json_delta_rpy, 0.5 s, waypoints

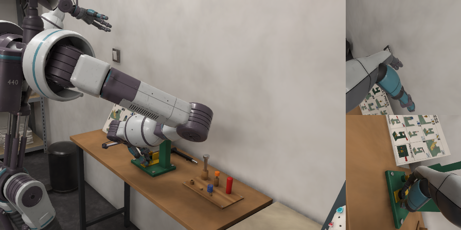R 495 -181 44, 26 -46 -85, 92 40 7, 14, tips 17 36 152, 24 85 154, 9 55 78. L 756 336 645, 48 -84 -27, -71 -55 44, 119, tips 21 14 152, 30 -130 154, 6 -130 154. Base. Camera -735 -1159 837, 78 53 -33, 57 -82 5

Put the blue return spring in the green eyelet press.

{"right": {"position": {"x": -2.0, "y": 3.5, "z": 4.7}, "rotation": {"roll": -0.1, "pitch": 0.0, "yaw": 0.1}, "grip": 0.24, "thumb": {"thumb_x": 4.3, "thumb_y": -11.5, "thumb_z": 1.1}, "index": {"index_x": -2.1, "index_y": 8.1, "index_z": 0.1}, "middle": {"middle_x": 0.0, "middle_y": -1.0, "middle_z": 12.6}}, "left": {"position": {"x": 0.1, "y": 0.5, "z": -0.1}, "thumb": {"thumb_x": -0.1, "thumb_y": 0.0, "thumb_z": 0.0}, "middle": {"middle_x": 0.0, "middle_y": 0.1, "middle_z": 0.0}}, "base": {"forward": 0.0, "left": 0.1, "turn_left": 0.0}}
